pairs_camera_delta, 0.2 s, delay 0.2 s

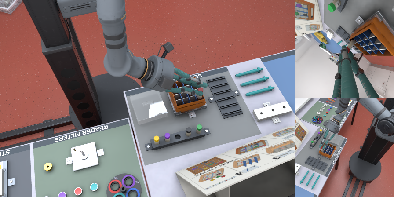R 171 -36 985, 85 23 48, -52 51 69, 21. Camera 924, -6 -54 -84

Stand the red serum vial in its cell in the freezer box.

position x=+0 y=+6 z=+9 rotation rx=+0.0 ry=+0.0 rz=+0.1 grip=-2
